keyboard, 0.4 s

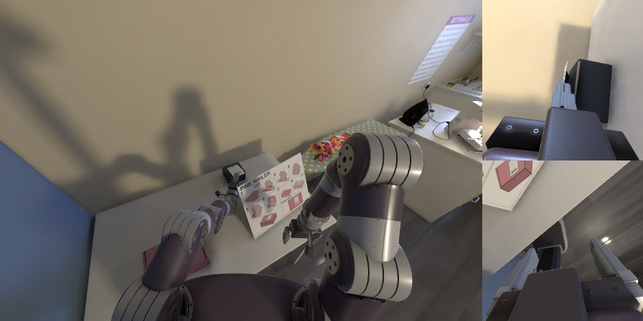R 223 676 262, 0 100 0, 100 0 -2, 94. L -28 768 673, 15 -1 99, 1 100 0, 0. Base. Camera 1647, 0 69 73, 100 0 0

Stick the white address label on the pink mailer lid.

L> a8 r44 w14 x1
